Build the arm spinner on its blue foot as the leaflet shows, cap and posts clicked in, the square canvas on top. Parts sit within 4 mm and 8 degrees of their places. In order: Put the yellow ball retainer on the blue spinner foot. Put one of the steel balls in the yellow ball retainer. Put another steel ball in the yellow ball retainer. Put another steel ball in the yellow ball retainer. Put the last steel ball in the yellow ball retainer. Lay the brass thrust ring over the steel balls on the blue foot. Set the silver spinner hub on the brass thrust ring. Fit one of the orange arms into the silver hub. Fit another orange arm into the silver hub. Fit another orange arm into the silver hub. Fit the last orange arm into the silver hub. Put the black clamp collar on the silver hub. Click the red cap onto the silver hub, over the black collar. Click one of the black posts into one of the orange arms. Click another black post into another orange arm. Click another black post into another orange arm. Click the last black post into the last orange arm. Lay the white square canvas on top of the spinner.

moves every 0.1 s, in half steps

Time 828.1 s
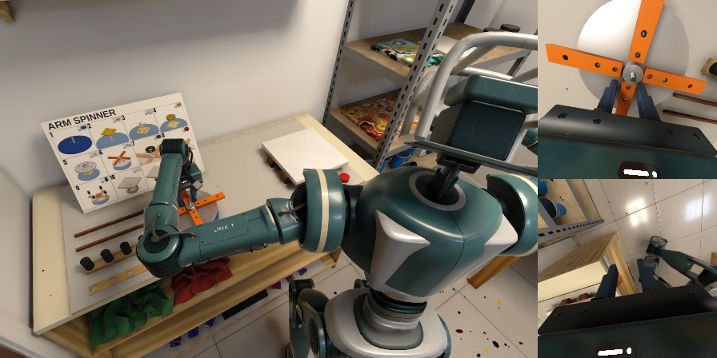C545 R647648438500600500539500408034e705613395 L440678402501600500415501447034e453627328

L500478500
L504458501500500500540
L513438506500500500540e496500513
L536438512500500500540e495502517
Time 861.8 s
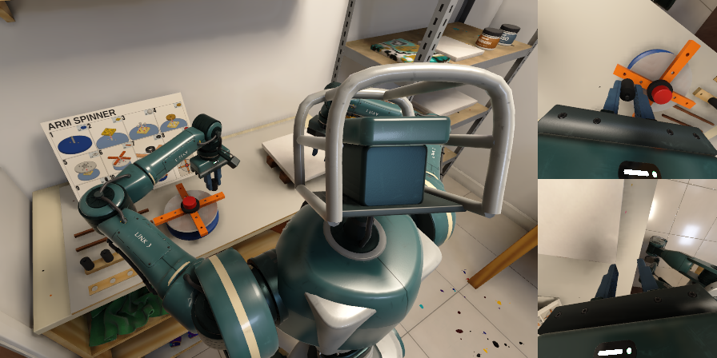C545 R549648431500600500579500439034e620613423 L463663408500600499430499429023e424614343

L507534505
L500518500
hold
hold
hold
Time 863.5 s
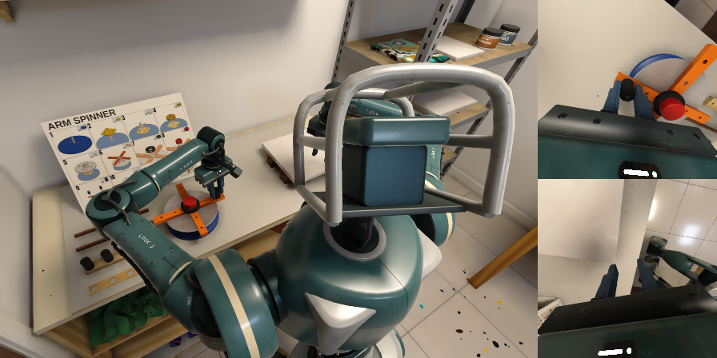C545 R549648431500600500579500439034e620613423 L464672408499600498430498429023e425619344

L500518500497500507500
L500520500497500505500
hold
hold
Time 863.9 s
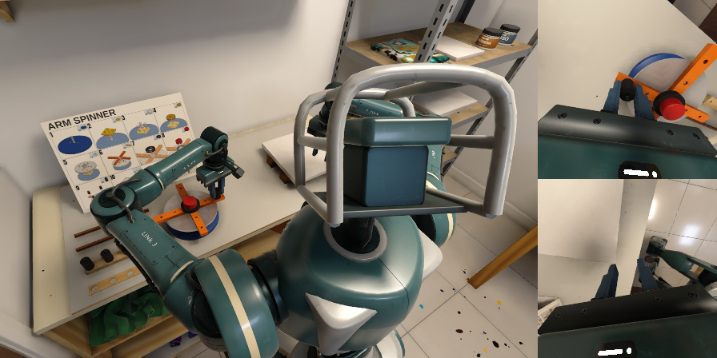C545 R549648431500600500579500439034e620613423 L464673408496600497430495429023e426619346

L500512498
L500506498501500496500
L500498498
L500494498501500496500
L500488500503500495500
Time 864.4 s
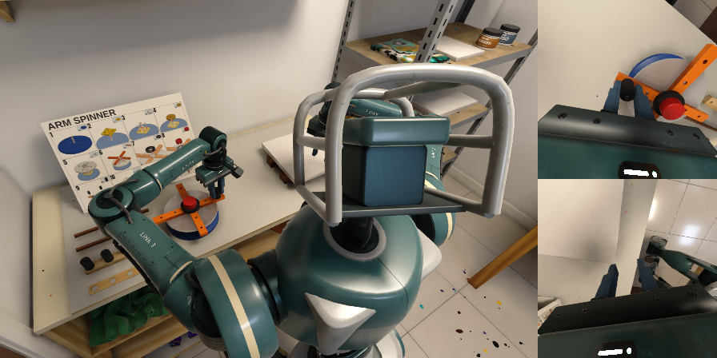C545 R549648431500600500579500439034e620613423 L464672408498600498430497429023e425619345

L498488500
L500490500
L500492500
L500494500498500502500
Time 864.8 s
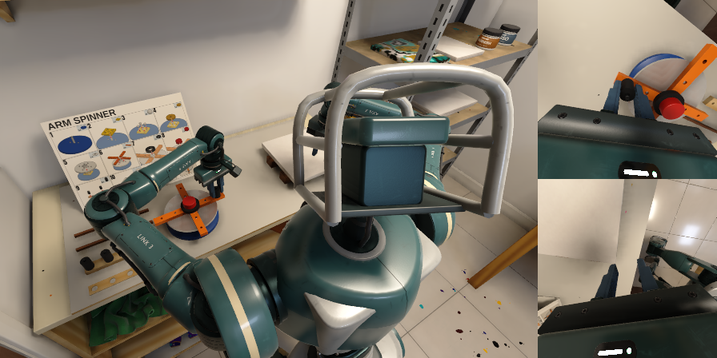C545 R549648431500600499579500439034e620613423 L464671408501600500430500429023e424619344

hold
hold
L500500500
L500504500498500502513
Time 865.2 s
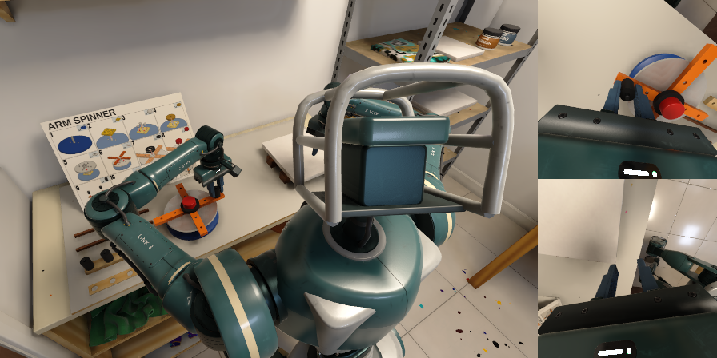C545 R549648431500600500579500439034e620613423 L464671408501600500430500429023e424619344

hold
L500502498
hold
L500500500
L500486500
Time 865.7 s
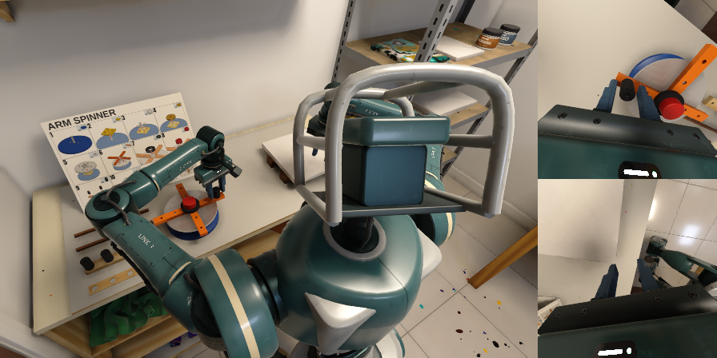C545 R549648431500600500579500439034e620613423 L464672408500600499430499429036e425619344

L500470500
L498456498
L493450495500500500506
L470454477
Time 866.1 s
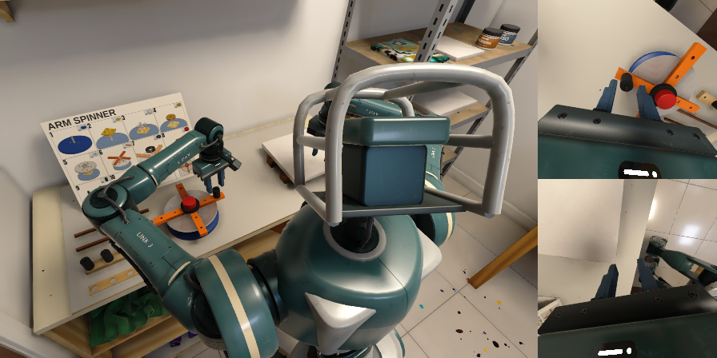C545 R549648431500600499579500439034e620613423 L463663408500600499430499429038e425615344

L444466457
L425482441
L419494436
L416502435
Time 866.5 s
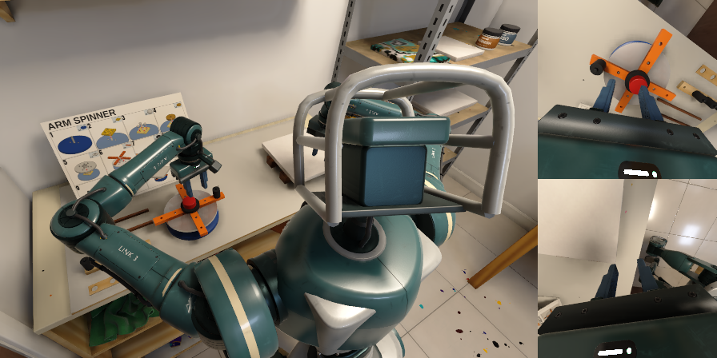C545 R549648431500600499579500439034e620613423 L452659399500600499430500429042e416614330

L416502435
L416500435
L416500435
L416500435e484498414
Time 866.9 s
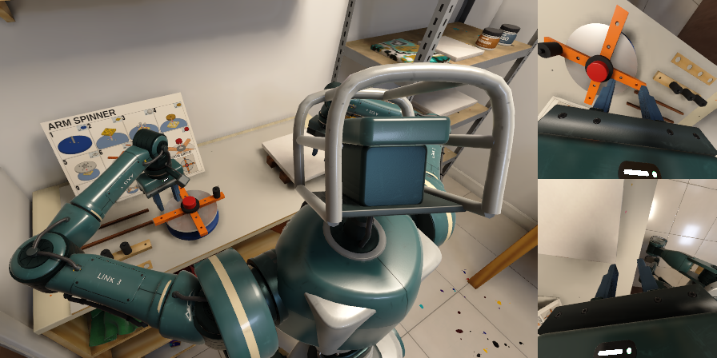C545 R549648431500600499579500439034e620613423 L432659383500600499430500429042e410615312

L416500435
L416498435
L416504435
L421518440500500502500
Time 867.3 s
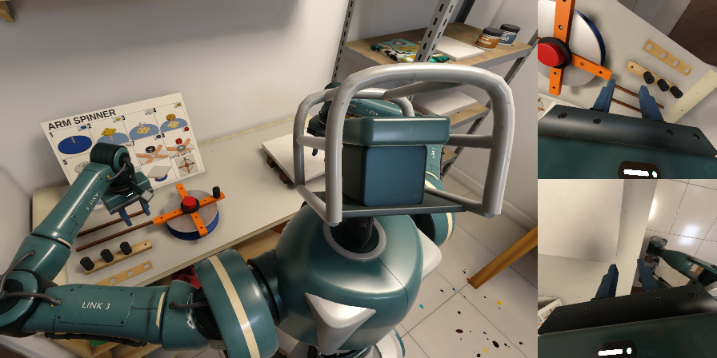C545 R549648431500600499579500439034e620613423 L416659371500600500430500429042e408616295

L433534448
L456552467
L479562483500500500500
L493554495
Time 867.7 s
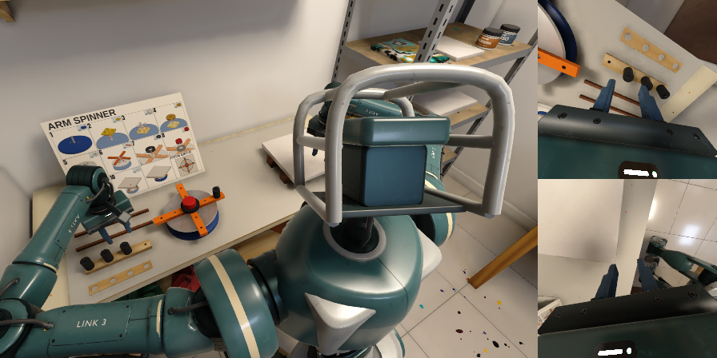C545 R549648431500600500579500439034e620613423 L404667362500600500430500429042e409619287

L500536498
L502518500
hold
hold
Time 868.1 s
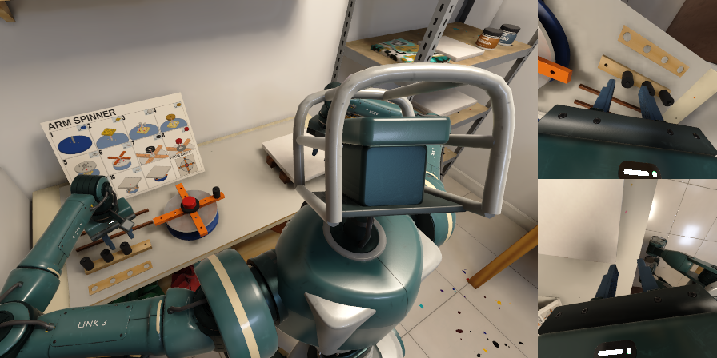C545 R549648431500600500579500439034e620613423 L404674362500600500430500429042e409620286

L500500500
L500502500
L500514500
L498528500
L498536500
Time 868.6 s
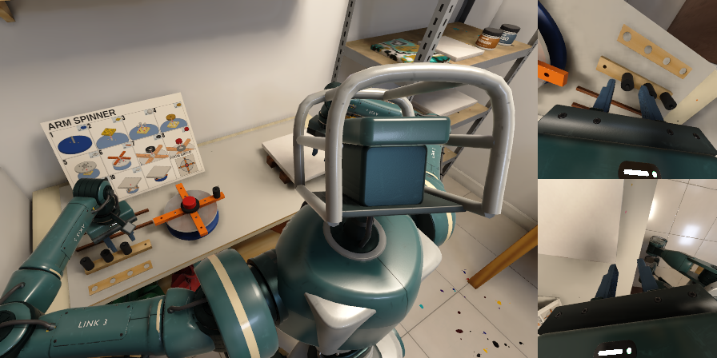C545 R549648431500600500579500439034e620613423 L404677362500600500430500429042e409621286

L500536500
L502532500
L500524500
L500514500
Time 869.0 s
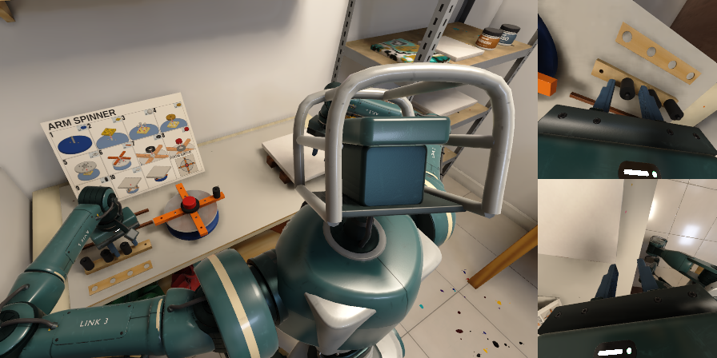C545 R549648431500600500579500439034e620613423 L404684362500600500430500429042e409622287

L500504500
hold
L500500500500500500473
hold
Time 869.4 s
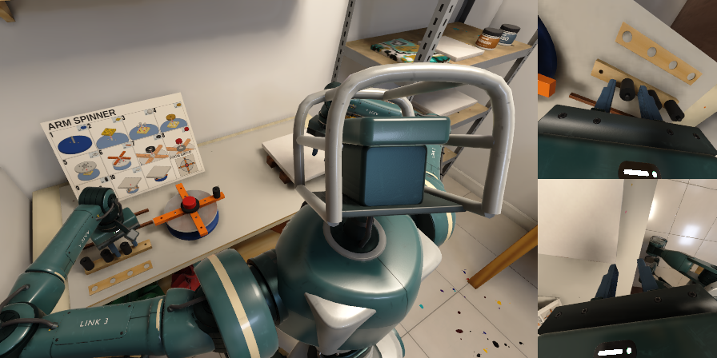C545 R549648431500600500579500439034e620613423 L404684362500600500430500429035e409623287

L500500500
hold
hold
hold
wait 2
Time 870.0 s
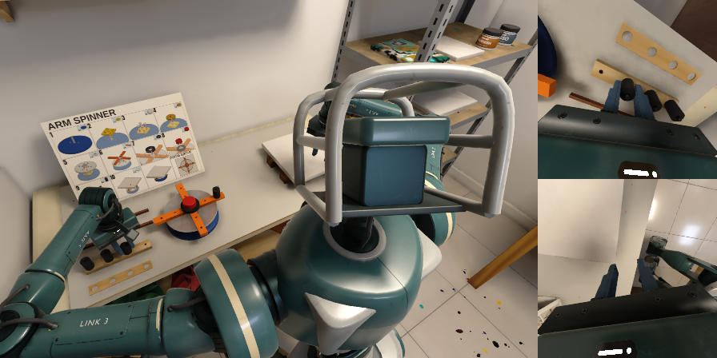C545 R549648431500600500579500439034e620613423 L404684362500600500430500429023e409623287

L500484500
L500468500
L500444502
L503430508e497478507
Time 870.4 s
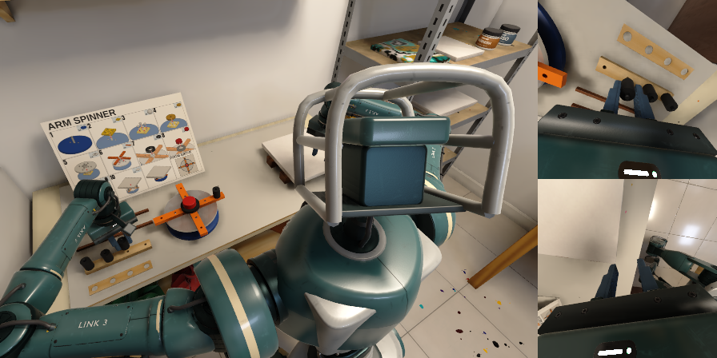C545 R549648431500600500579500439034e620613423 L404678362500600500430500429023e409621286

L515428530e495478531
L527438554e496482560
L539460579e497486582
L545482590
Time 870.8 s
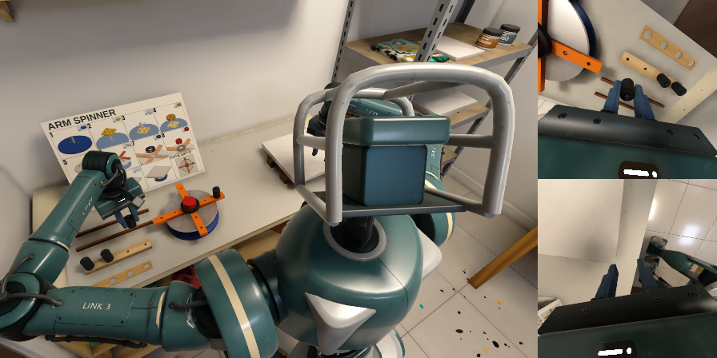C545 R549648431500600500579500439034e620613423 L409665372500600500430500429023e408617297

L550494593
L548496593
L548496595
L548496595
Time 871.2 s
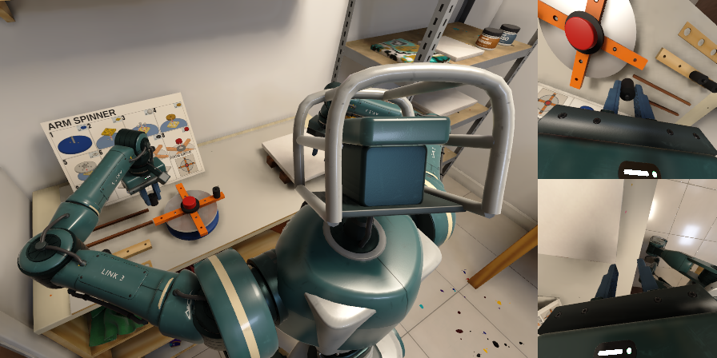C545 R549648431500600500579500439034e620613423 L420664392500600500430500429023e411616317

L550494595
L548496591
L542502580
L533512565
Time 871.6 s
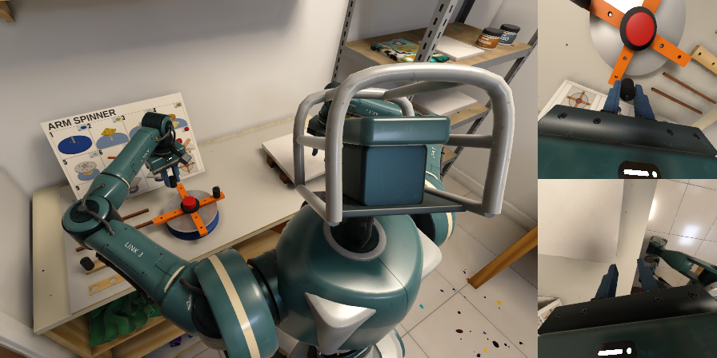C545 R549648431500600500579500439034e620613423 L430664412500600499430500429023e419616336

L521522539
L509524515
L500516502
hold
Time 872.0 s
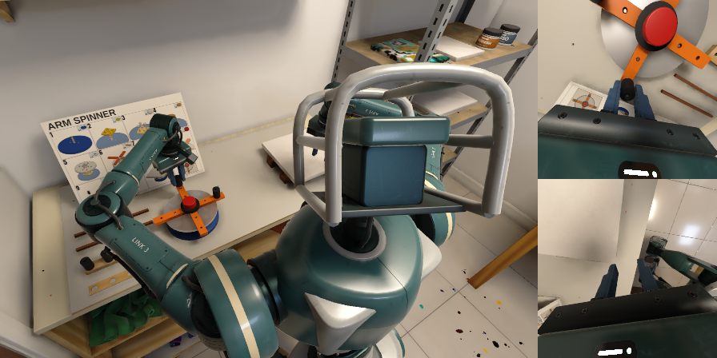C545 R549648431500600500579500439034e620613423 L432667415500600500430500429023e422618341

L500502500
hold
hold
L502506500
L504512499498500500500
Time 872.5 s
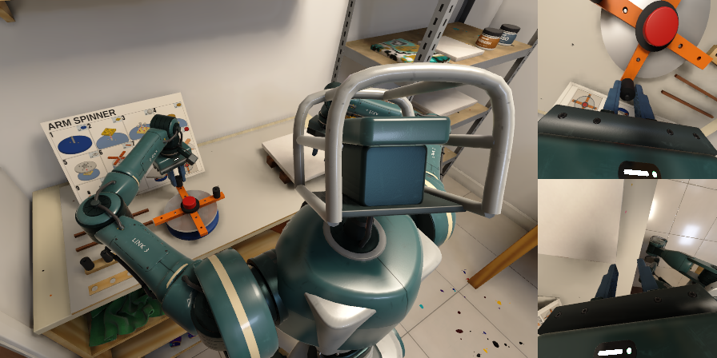C545 R549648431500600500579500439034e620613423 L432668415500600500430500429023e422618341

L504514497
L502514498
L500514500
L500512500
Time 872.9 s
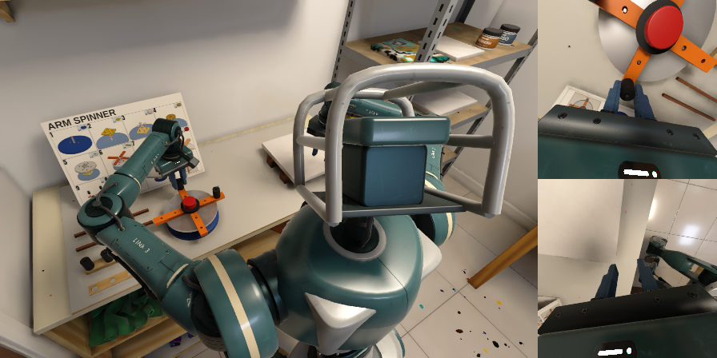C545 R549648431500600500579500439034e620613423 L433671415500600499430499429023e422619341

hold
L500504500
hold
L500502500
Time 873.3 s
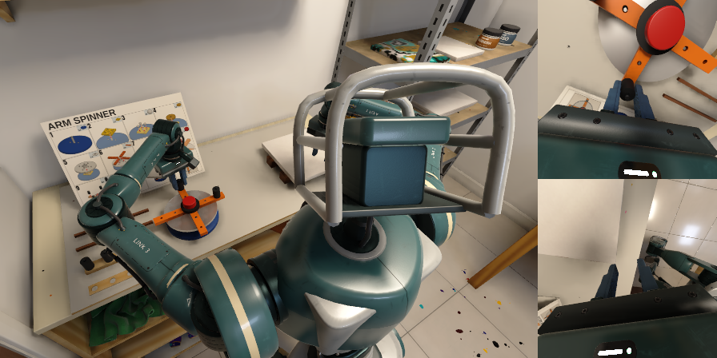C545 R549648431500600500579500439034e620613423 L433672415500600499430499429023e422620341

hold
hold
hold
L500508500498500500500
L500514500496500499500
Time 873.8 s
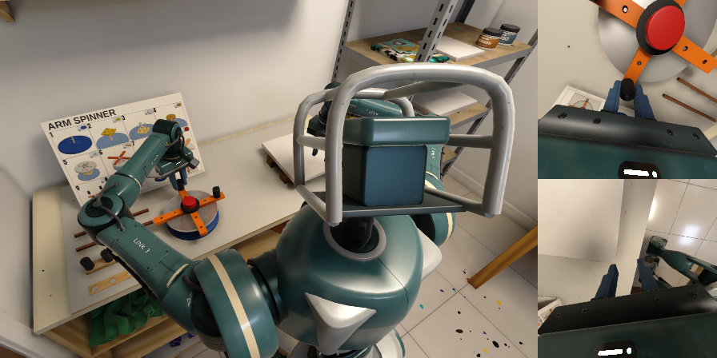C545 R549648431500600500579500439034e620613423 L433672415500600499430499429023e422620341

L500518500493500497500
L500520500495500497500
hold
L500518500498500498500
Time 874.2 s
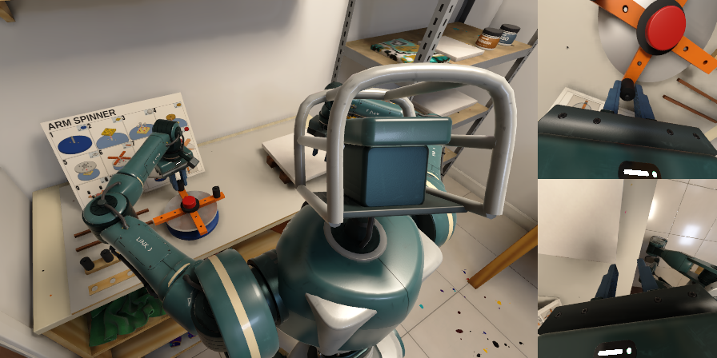C545 R549648431500600500579500439034e620613423 L433673415501600496430498429023e424620342

L500512498
L500506498500500502500
L500500498503500504500
L500494498505500503500
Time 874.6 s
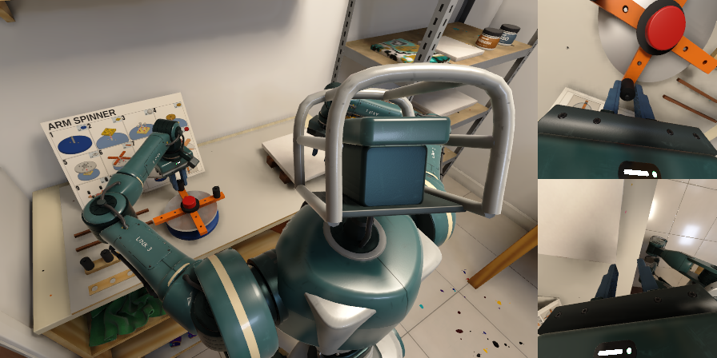C545 R549648431500600500579500439034e620613423 L433673415501600496430498429023e423620342

L500490498
L500488500502500502500
L500490500
hold
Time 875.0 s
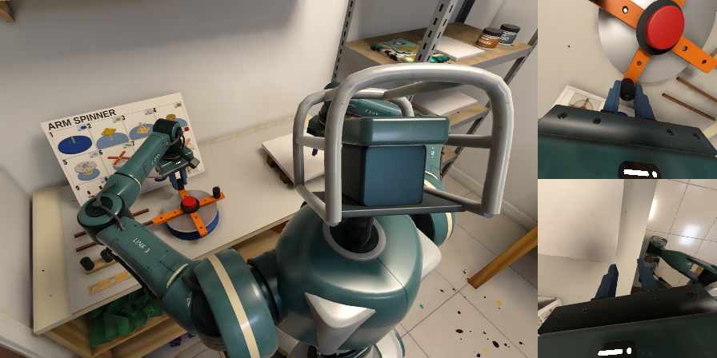C545 R549648431500600499579500439034e620613423 L433671415499600499430499429023e422619341

hold
L500494500
hold
L500500500
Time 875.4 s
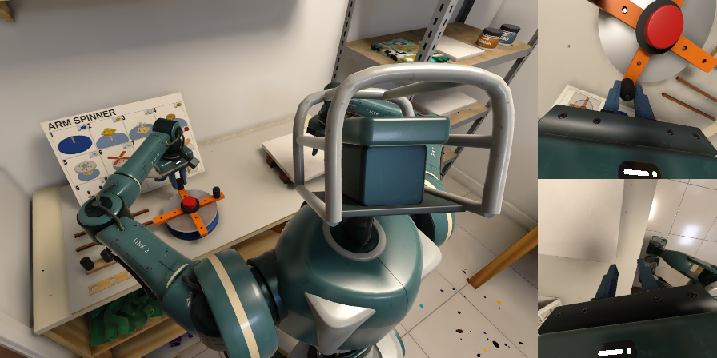C545 R549648431500600500579500439034e620613423 L433671415499600499430499429023e422619341

L500504500500500500513
L500504500
hold
L502504500498500498500
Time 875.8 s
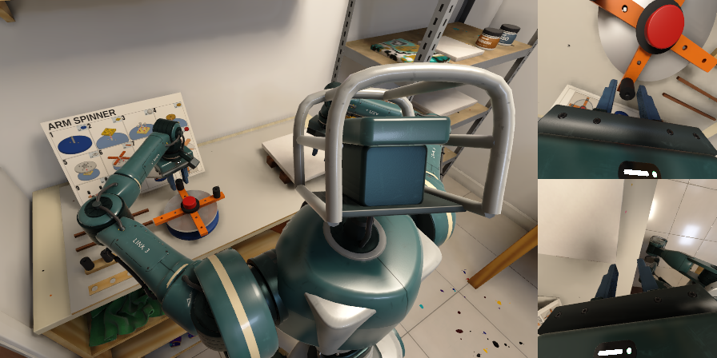C545 R549648431500600500579500439034e620613423 L433671415499600500430499429036e422619341

L502500500
L500486500
L498468498
L497450496
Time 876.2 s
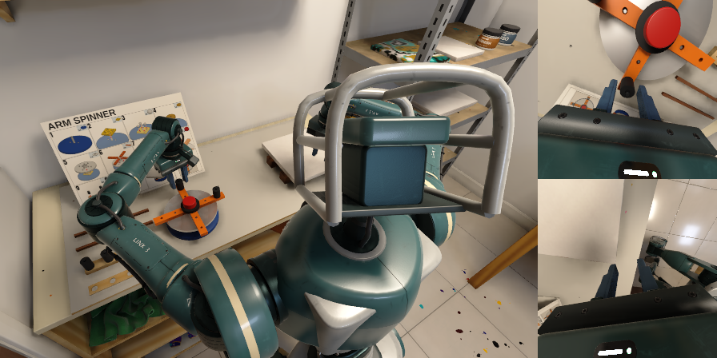C545 R549648431500600500579500439034e620613423 L433669415499600499430499429036e422618341

L492444487500500500506
L475454460
L454472431
L441488412e455494410
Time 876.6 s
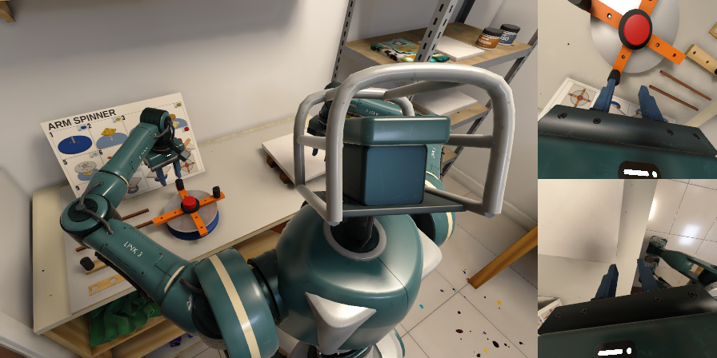C545 R549648431500600499579500439034e621613423 L429660410499600499430499429042e418614333

L438496407e459494401
L440500405
L439500403
L438498405
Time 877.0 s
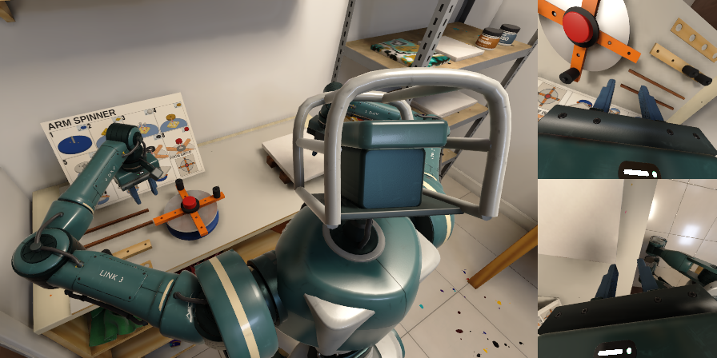C545 R549648431500600499579500439034e620614423 L416659390499600500430499429042e410614313

L438500405
L438502405
L438502405
L440512409500500500500
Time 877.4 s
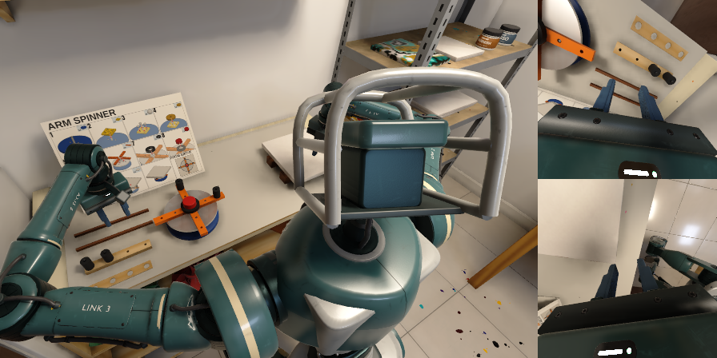C545 R549648431500600499579500439034e620614423 L403659370499600500430499429042e409616294

L446526420
L463550445
L481566473500500498500e505508471
L494560491
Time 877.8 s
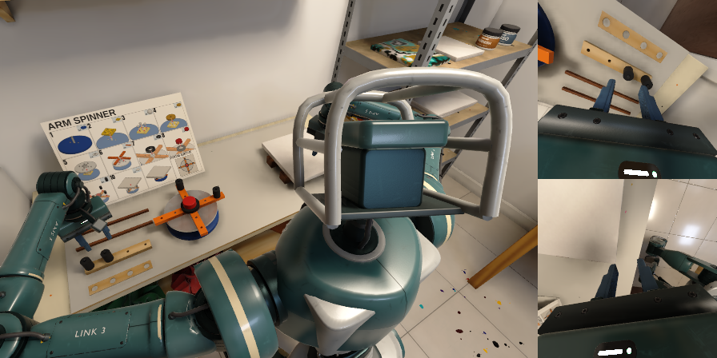C545 R549648431500600500579500439034e620614423 L393668356500600500430500429042e410618282

L500542498
L502522498
L500506500
hold
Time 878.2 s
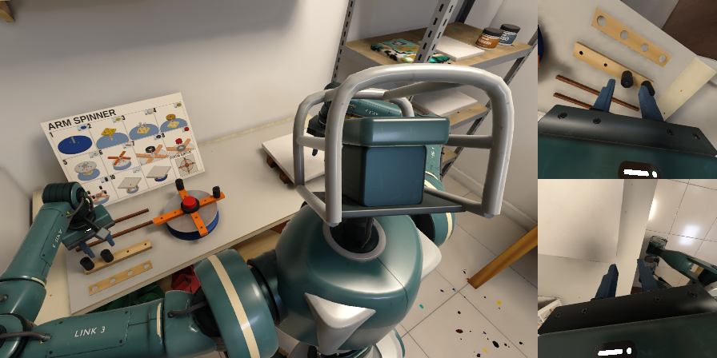C545 R549648431500600500579500439034e620613423 L393674355500600500430500429042e410619282

hold
L500514500
L502528500
L502538500
L500536502
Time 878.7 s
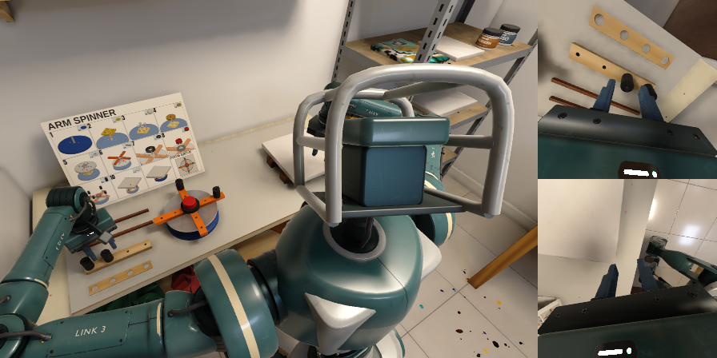C545 R549648431500600500579500439034e620613423 L393678355500600500430500429042e410620282

L500532502
L500524500
L502514500
hold
